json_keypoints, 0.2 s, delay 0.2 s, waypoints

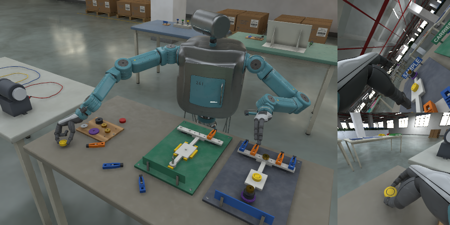R 725 -567 24, 66 12 -75, 18 -98 0, 18, tips 15 22 124, 16 67 125, 7 43 71. L 571 290 131, 70 8 -71, -71 19 -68, 96, tips 15 12 123, 21 -106 124, 4 -106 125. Base. Camera 1479 175 748, -82 -25 -51, -30 95 2
{"right": {"points": [646.4, -581.2, 113.5, 721.6, -548.1, 23.9, 728.6, -585.9, 24.1], "thumb": [15.1, 21.8, 124.0], "index": [15.6, 67.2, 125.0], "middle": [6.6, 43.2, 70.9]}, "left": {"points": [486.5, 280.6, 216.0, 529.8, 301.0, 91.6, 611.9, 279.5, 170.6], "thumb": [15.2, 12.0, 123.1], "index": [21.2, -105.7, 124.2], "middle": [4.1, -106.2, 125.3]}, "base": [0.0, 0.0, 0.000]}

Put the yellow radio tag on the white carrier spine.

{"right": {"points": [642.7, -572.4, 135.5, 719.6, -545.7, 46.4, 724.1, -569.6, 46.5], "thumb": [16.1, 35.5, 121.1], "index": [17.0, 55.4, 121.7], "middle": [6.6, 43.2, 68.6]}, "left": {"points": [486.4, 280.5, 215.6, 529.6, 300.9, 91.1, 611.7, 279.3, 170.2], "index": [21.2, -105.6, 124.3], "middle": [4.1, -106.1, 125.3]}, "base": [0.1, 0.2, 0.000]}
